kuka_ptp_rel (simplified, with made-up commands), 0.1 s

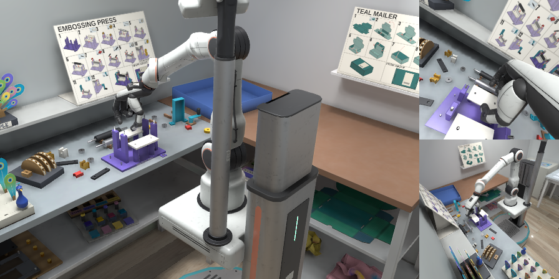R joints 8 -6 127 20 29 -34, 568 4 117, 1 14 -99, 100 0 1, 38, tips 21 26 166, 21 108 168, 9 62 105, -14 58 92, -30 56 84. Torso joints 401. Base. Camera -752 971 889, 60 -66 -46, -73 -68 2

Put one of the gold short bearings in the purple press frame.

GRIP(69.1)
SET_thumb({thumb_x 0.1, thumb_y -11.8, thumb_z 4.4})
SET_index({index_x 2.1, index_y 11.9, index_z 3.7})
SET_middle({middle_x -1.0, middle_y 15.4, middle_z 26.9})
